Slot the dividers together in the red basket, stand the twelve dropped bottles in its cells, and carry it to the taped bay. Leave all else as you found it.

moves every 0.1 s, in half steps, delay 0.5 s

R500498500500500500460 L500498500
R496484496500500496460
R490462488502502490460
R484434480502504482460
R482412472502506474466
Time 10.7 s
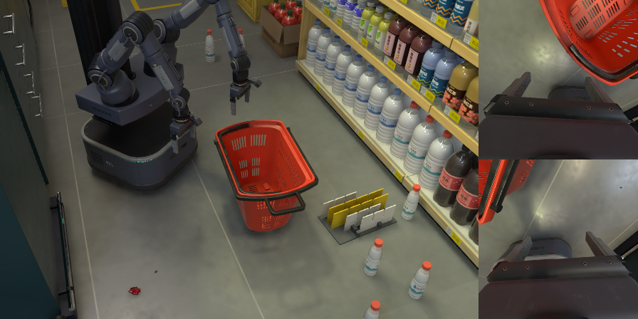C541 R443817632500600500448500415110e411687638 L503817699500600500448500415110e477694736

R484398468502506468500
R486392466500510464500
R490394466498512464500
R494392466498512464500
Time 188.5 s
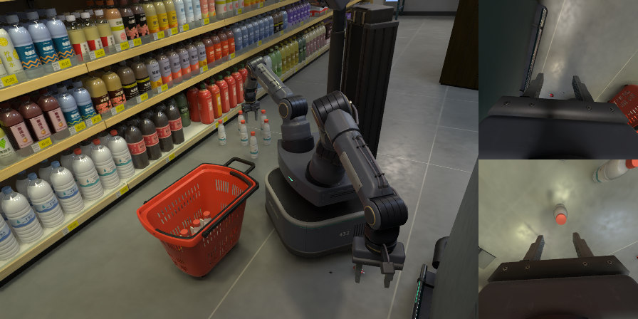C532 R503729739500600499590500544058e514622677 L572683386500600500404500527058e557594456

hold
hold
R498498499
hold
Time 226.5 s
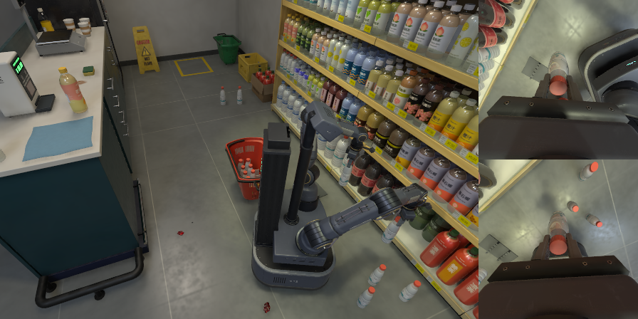C541 R707792456500600499488499401031e645706417 L670777549500600499442499418031e597694555

R496462558502504498500
R498478532500502500500
hold
R500496500
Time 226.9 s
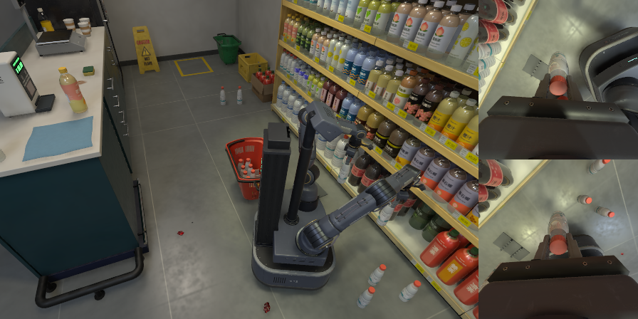C541 R706781477499600499482499402031e645707429 L669775551500600500443500418031e594695557

hold
hold
R498498498
hold
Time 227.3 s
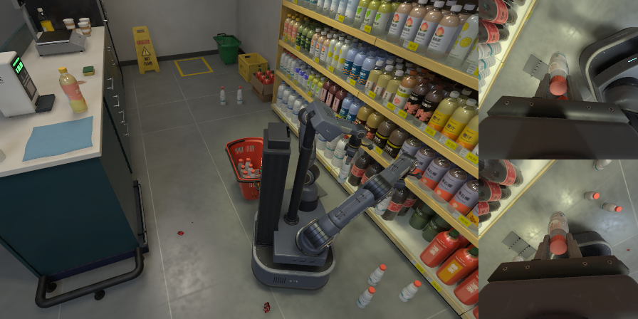C541 R705775488500600499479499402031e646709437 L669775551500600500443500418031e594695557

L498496498
hold
hold
L500496498
hold
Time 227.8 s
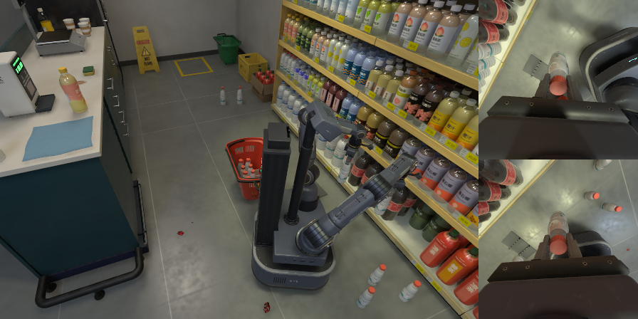C541 R705775488500600499479499402031e646709438 L669775551500600500443500418031e594695557

hold
B497500503
B489501512
B477502526
L496496500 B465503541
B454503554
B446503563
B439503572
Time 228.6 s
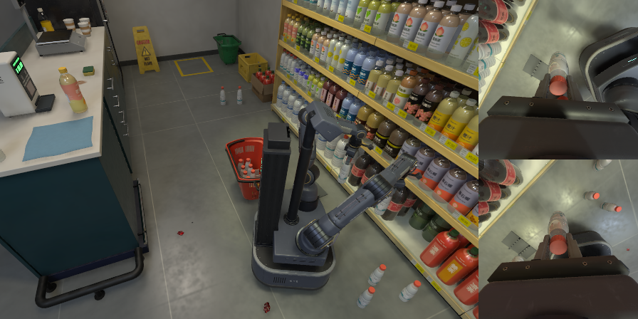C541 R705775488500600499479499402031e645709438 L669775551500600500443500418031e593695557

B436503575
B434503578
B433503578
B438503573
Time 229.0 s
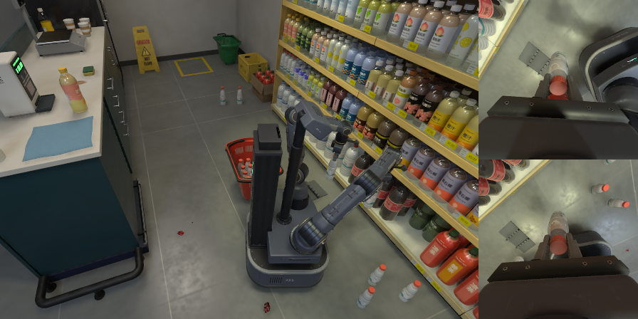C541 R690775503500600499490499401031e636709447 L647775562500600500452500412031e571695560

B443503567
B451503558
B460503547
B471503534
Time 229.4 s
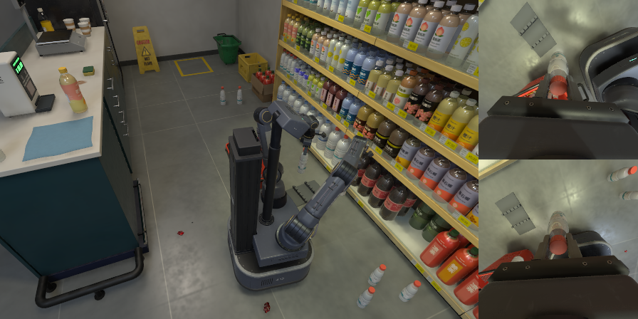C541 R660775525500600499508499400031e614709462 L607775575500600500469500405031e527695558

B483502519
B494501510
B502501511
B505504523
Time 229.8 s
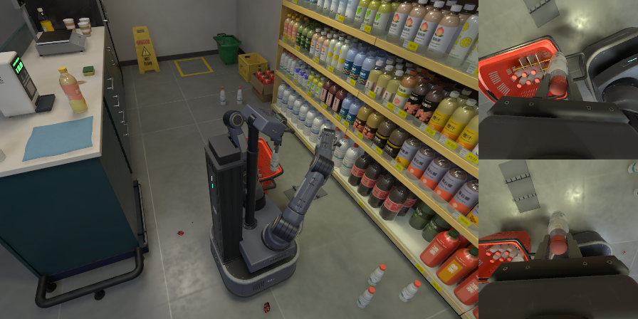C541 R619775544500600499530499405031e592709471 L556775581500600500491500400031e488695548

B506506538
B507508550
B509510560
B510511569
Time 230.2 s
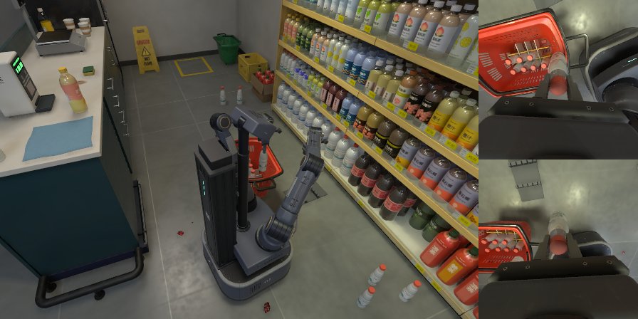C541 R606775548500600499537499407031e584709473 L541775580500600500498500400031e475695543

B511512576
B511513579
B512514581
B511513579
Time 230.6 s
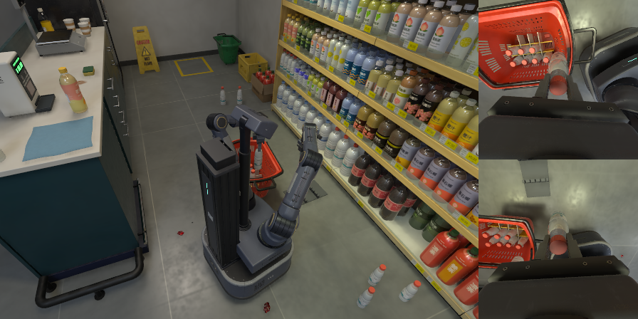C541 R599775560500600499546499411031e584709483 L531775586500600500508500400031e469695543

R500496498 B510512573
B509511568
B509509558
B507507547
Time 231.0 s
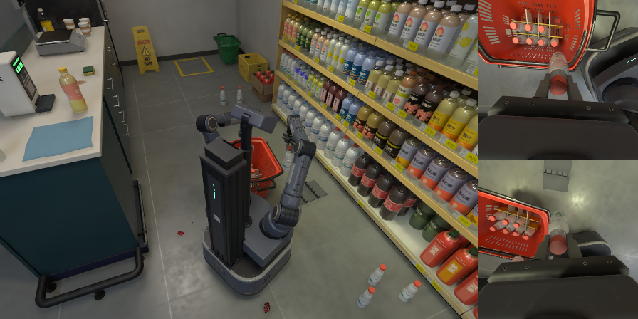C541 R579775582500600499563499422031e580709505 L507775594500600500528500404031e455695539

B505506535
B503504521
hold
hold
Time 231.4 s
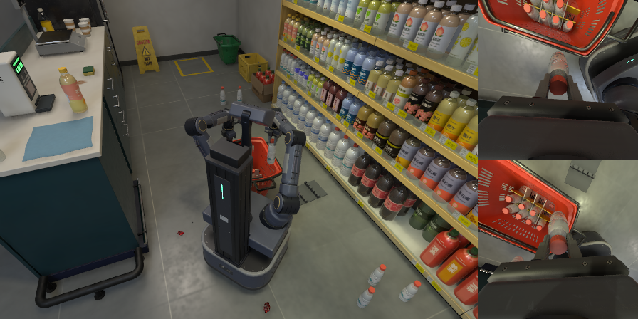C541 R556775599501600499577499436031e572709525 L484775596500600500546500411031e442695532

hold
hold
R492522494
R484552490
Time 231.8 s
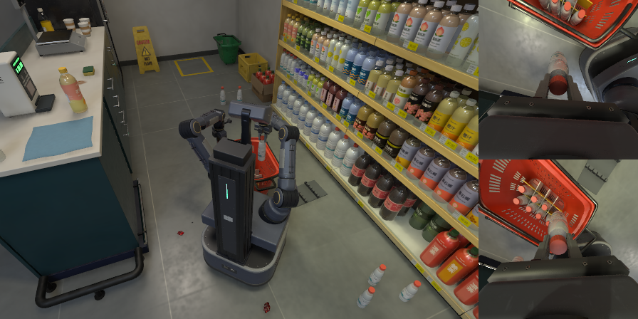C541 R540775608501600499585499447031e566709535 L468775596500600500557500418031e436695527

R476580484
R472594484
R476604486
R482610488500500500504
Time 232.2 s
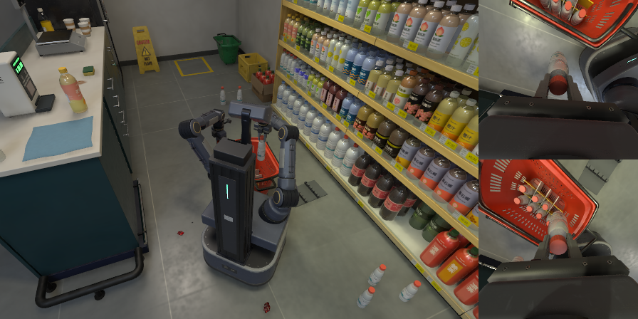C541 R539775608501600500585499447031e566709535 L468775596500600500557500418031e436695527

R492608492
R498608496
R502612498
R500606500
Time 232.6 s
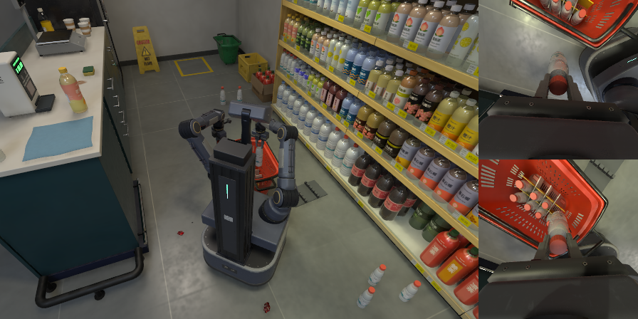C541 R536787606501600500585499447031e565710537 L468775596500600500557500418031e436695527

R500604498
R500598498
R500580498
R500566500
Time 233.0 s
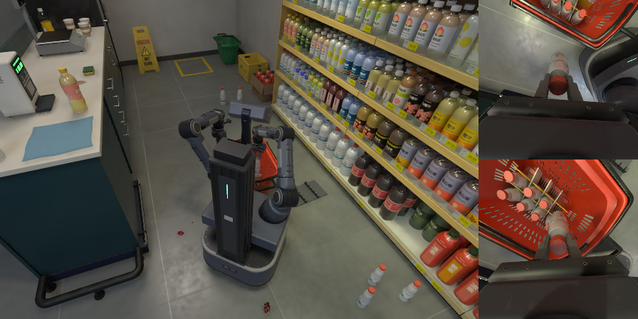C541 R533814604501600500585499447031e562717543 L468775596500600500557500418031e436695527

R500572500
R502588498e496564530
R502592498
R500580500
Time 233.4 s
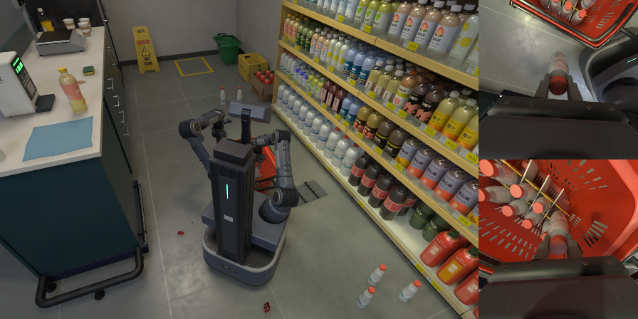C541 R533836604501600500585499447031e559727551 L468775596500600500557500418031e436695527

R500556498
R500532498500500500511
R500512500
hold
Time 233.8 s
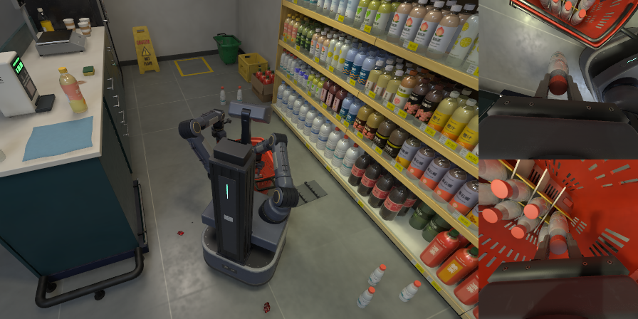C541 R532851604501600500585499447031e557738556 L468775596500600500557500418031e436695527

R500498500
hold
hold
hold
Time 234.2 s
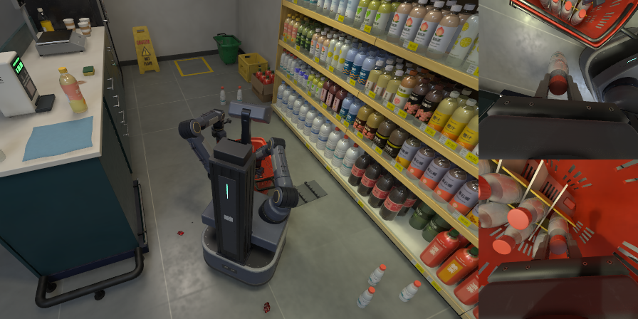C541 R533866604501600500585499447031e556748560 L468775596500600500557500418031e436695527

hold
R500470498 L526496508500498500500
R502438498500500500516 L552496520500496500500
R502408500 L580496529500496500500
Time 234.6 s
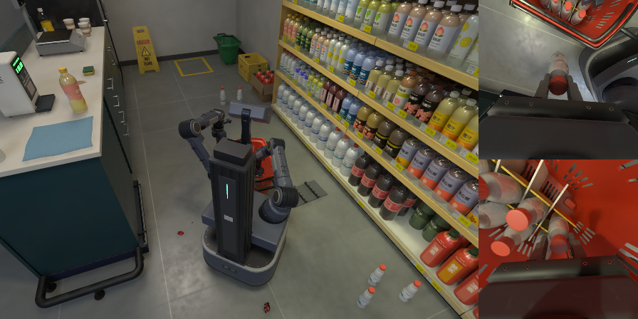C541 R532867605501600500585499447042e556749560 L468775596500600500557500418031e436695527

R506396496 L592496537502494500500
R514386488 L600496541502494500500
R526388478 L602496541500494500500
R538398468500506500500 L604496539500494500500
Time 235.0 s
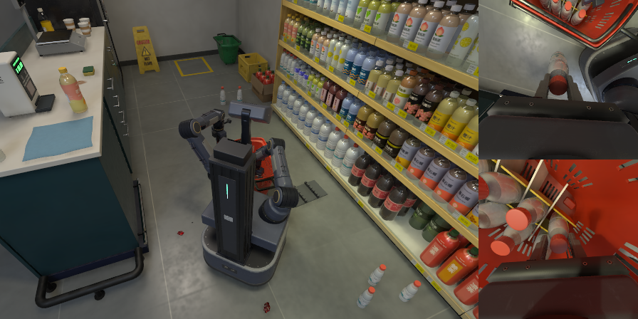C541 R532865604501600500585499447042e556747559 L469775596500600500558500418031e438694528

R550408458500510500500 L604498539502492500500
R562420445498516500500 L602498539502492500500
R573430437498522500500 L602498541502494500500
R577444431500526500500 L602500541500494500500
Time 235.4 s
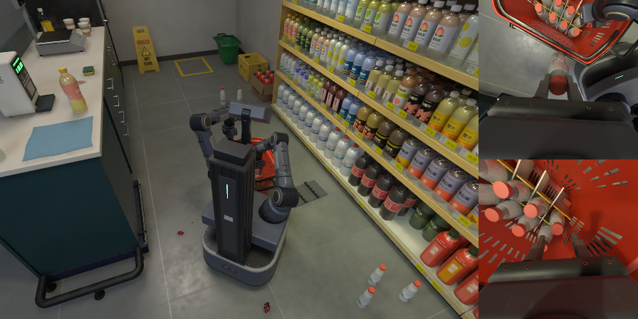C541 R534845603501600500585499447058e560732553 L487775604500600500561500421031e452691539

R577458429500524500500e551450432 L600502541500492500500
R583466423500522500500 L602502541502492500500
R583474421500522500500 L598502539502494500500
R581480419498522500500 L580502531502496498500
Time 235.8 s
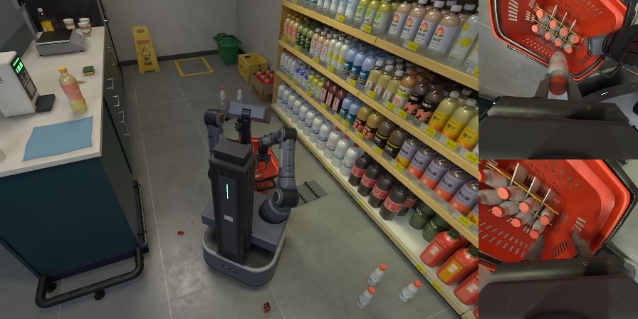C541 R543826595501600500581500442058e568715541 L509775612500600500565500424031e469692549

R581484417498520500500 L560504524500496498500
R579488417500520498500 L530500514
R579494417500520498500
R579496415498520500500 L498496500502500500500
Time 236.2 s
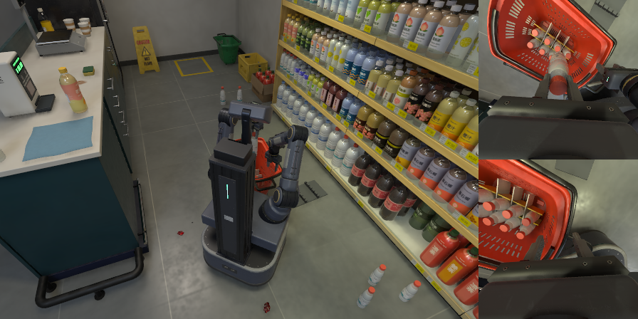C541 R560816581500600500570500429058e578704526 L530776621499600500569500427031e487698559

R577498415498518500500 L498496498
R577500413500518500500
R573502413500518498500
R573504409500518498500
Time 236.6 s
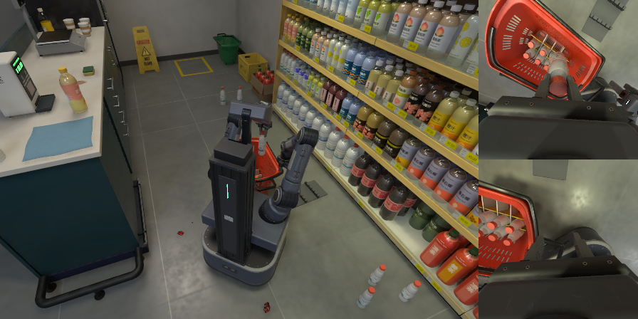C541 R577813564500600500558500419058e586697510 L543778626500600499570500429031e497704565

R571506411498518500500
R573506407498520500500
R571506409500518498500
R567508409500518498500
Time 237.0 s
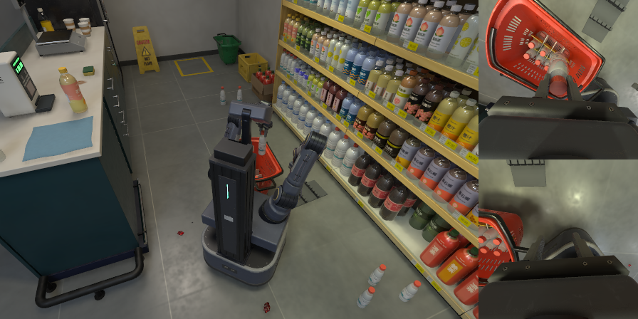C541 R593813546500600500547500412058e591694495 L543777626500600500570500429031e497704564

R567508405500518500500
R565508405498520500500
R563506405498520498500
R563508405500520498500
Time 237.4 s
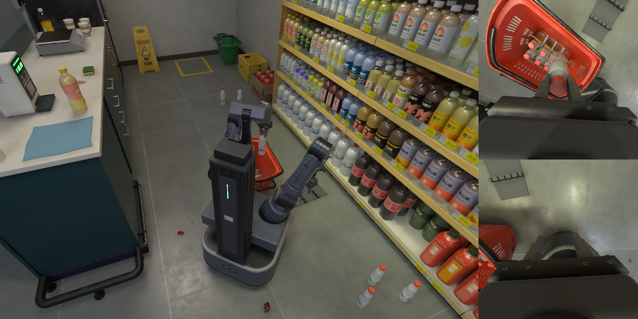C541 R608814527500600500534500406058e593693482 L543777626500600500570500429031e497704564

R563508401500520498500
R559506400500520500500
R555506400498520500500
R555506398498520500500
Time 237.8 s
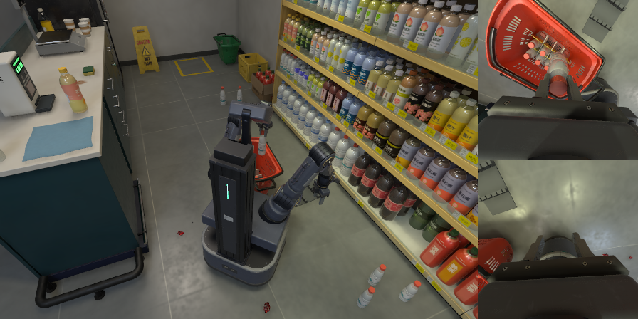C541 R622816508499600500521500402058e593693474 L543777626500600500570500429031e497704564

R555506396498520498500
R553504396500520498500
R549502396500522500500
R547502396500522500500
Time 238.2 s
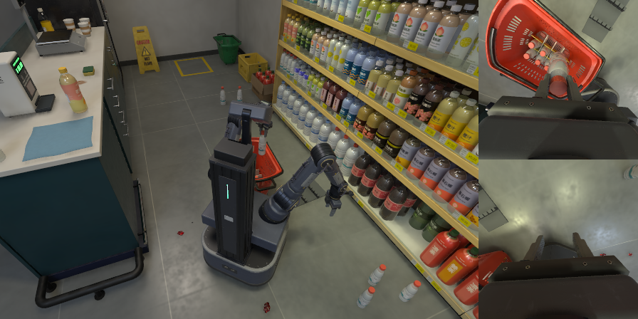C541 R635817488500600500507500400058e594694472 L543777626500600500570500429031e497704564

R547500394500522498500
R543498394500522498500
R543496392498524500500
R541496394498524500500
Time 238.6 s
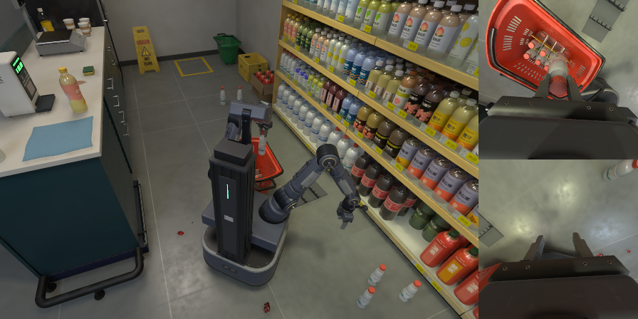C541 R646819467500600500492500400058e601697474 L543777626500600500570500429031e497704564

R541496394500524500500
R541494392500524498500
R543492396500524498500
R543492396500524500500
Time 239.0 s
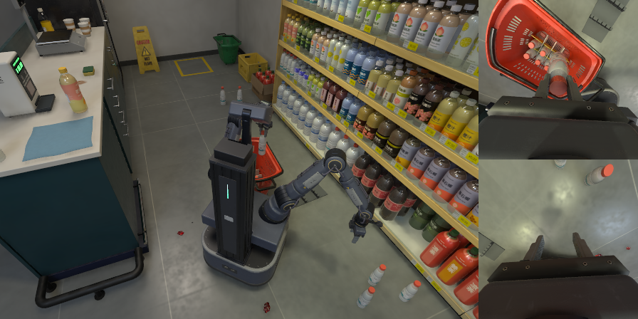C541 R656819445500600500476500403058e611703473 L543777626500600500570500429031e497704564

R545492396500524500500
R537494414498520498500
R529494438498516498500
R518496468
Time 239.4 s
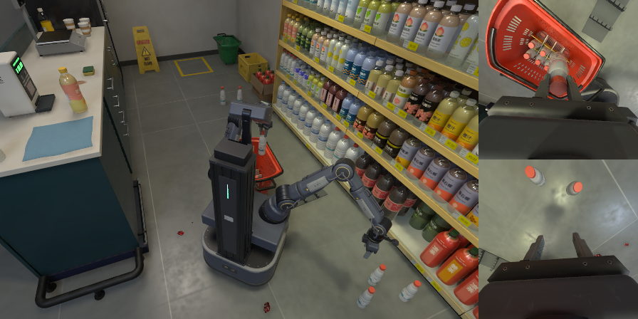C541 R665819423500600500460500408058e621713467 L543777626500600500570500429031e497704564

R506498488
hold
hold
hold
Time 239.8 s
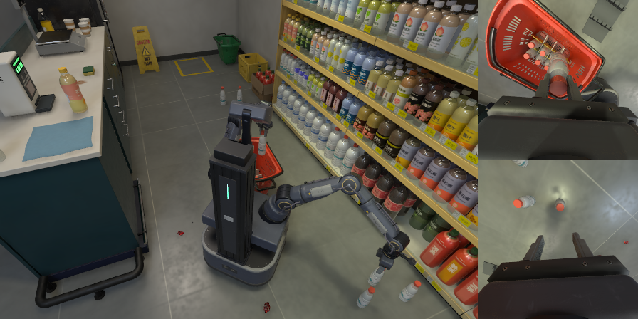C541 R673817402500600500446500416058e629725458 L543777626500600500570500429031e497704564

hold
L496496500
L496496502
hold
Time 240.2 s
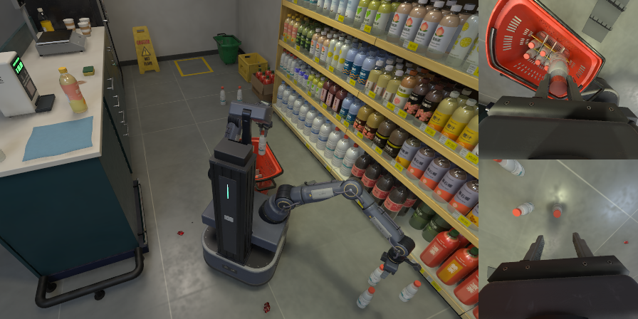C541 R676817398500600500443500418058e631729455 L543777626500600500570500429031e497704564

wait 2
R502526498 L498522498
R506556496 L498552498e514508504
R508588496 L500584498
R508600496 L500596498
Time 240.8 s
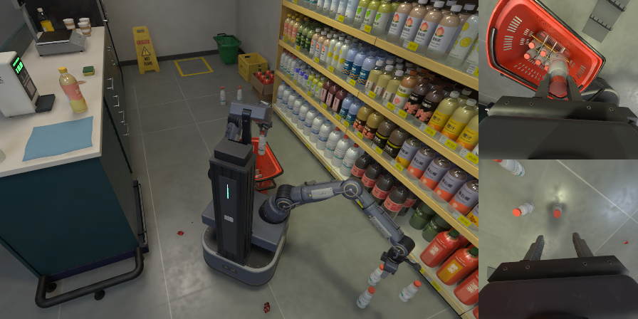C541 R676817398500600500443500418058e631729455 L543777627500600500570500429031e497704565

R506614498 L498608498
R502612500 L498604498
R500614500 L498608498
R500608500500500498467 L498604498
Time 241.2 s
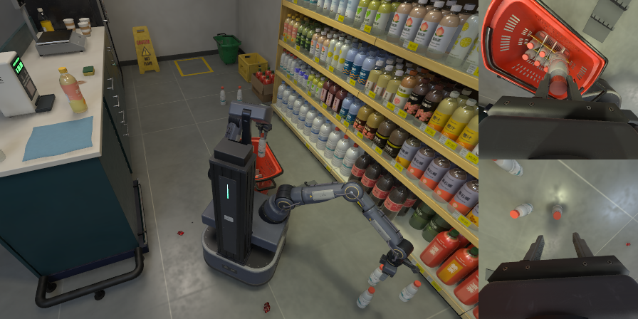C541 R676823398500600500443500418058e632732454 L543783626500600500570500429031e498705565

R500598500 L498606500
R498586500 L498606500
R500562500 L500600500
R500540500 L498590500
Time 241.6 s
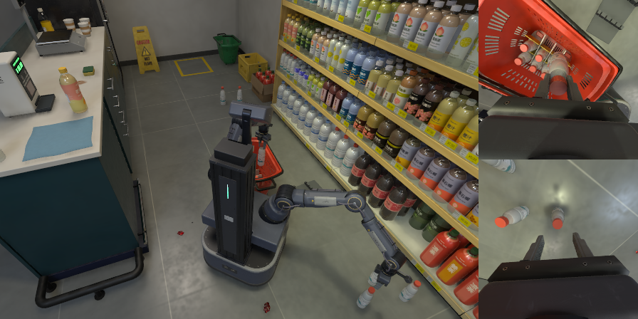C541 R678848397500600500443500418058e637746450 L543807626500600500570500429031e503710569

R500518500 L498574498
L498564498
L500570500
R496504500500500500494 L500588500
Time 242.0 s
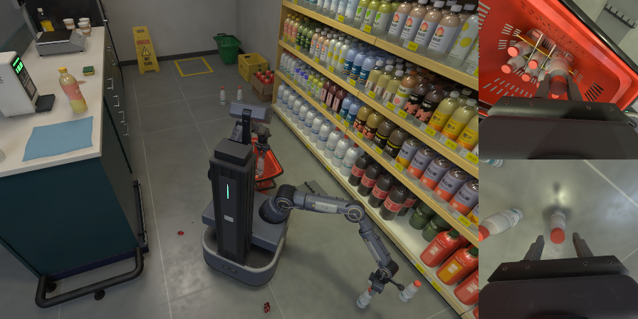C541 R678868398500600500443500418051e639760447 L543830626500600500571500429031e508719576

L500588500
L500574500
L500552500e516544510
L500530500500500500511
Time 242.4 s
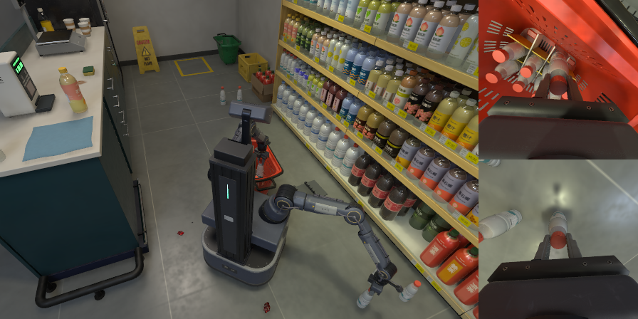C541 R678871398500600500443500418030e640764446 L543847626500600500570500429031e512729582

L500510500
hold
hold
hold
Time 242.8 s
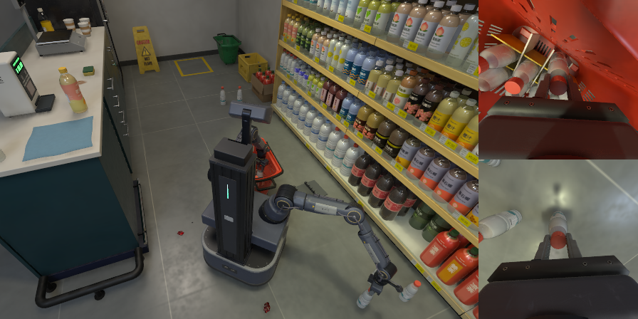C541 R678871397501600500443500418030e640764446 L543864626500600500571500429031e516742587

hold
hold
hold
R498478500 L498472500
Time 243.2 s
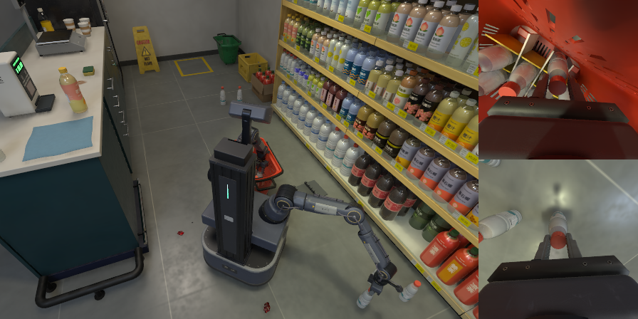C541 R678871397501600500443500418030e640764446 L543867626500600500571500429042e517746587

R496450504502498502500 L498444500500500500516
R494420518500488500500 L498412500
R486410540500478500500 L492400496
R479410564500470500500e490396554 L480390492500502500500
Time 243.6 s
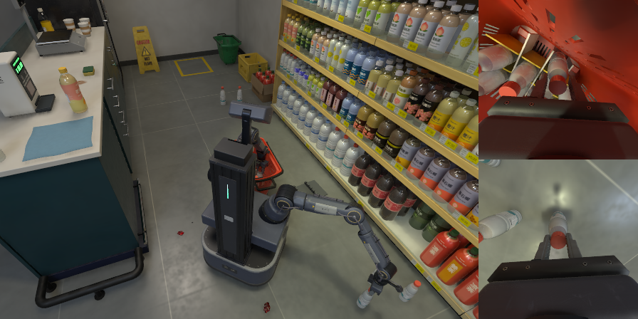C541 R678871397501600499443500418030e640764446 L543867626500600500571500429042e517745587

R471418580500468500500e484398560 L466396486500504500500
R465426590500470500500 L448404480500506500500
R463430590500472502500 L432416475498506500500
R463434594502474502500 L418428469498506500500
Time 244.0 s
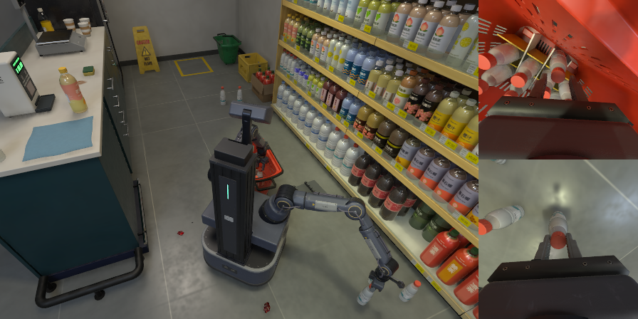C541 R677861400500600500447500415030e639757448 L543854626500600500570501429052e515738585

R463438594502478500500 L412440467500506500500
R459438596502478500500 L406448465500506500500
R459442592500480500500 L406456465500506500500
R459442596500480500500 L402458465500506500500
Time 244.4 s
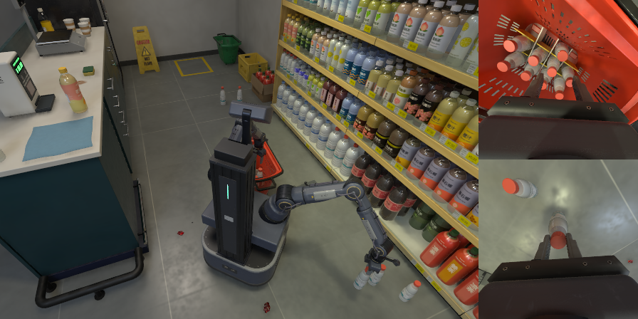C541 R671845416501600499466500406030e636735459 L534834623500600501568501427058e507720578

R457442596500480502500 L400458463498506500500
R457444598500480502500 L402456463498506502500
R457446594500482500500 L406456463500508502500
R455446596502482500500 L404454461
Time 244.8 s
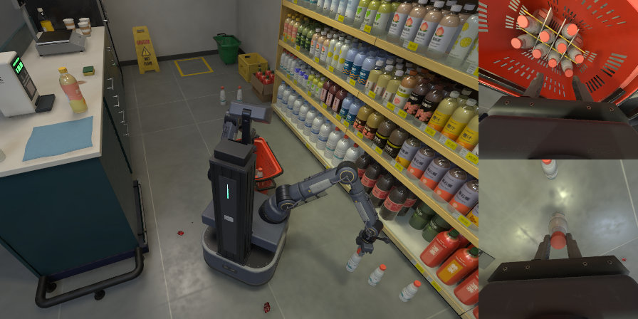C541 R663833436500600500483500402030e626717469 L516821616500600500565500424058e492706571

R453446596502482500500 L402456459500506500500
R451450598500482500500 L404458457498506500500
R451450598500482500500 L408460457
R451450596502484502500 L424468463500502502500
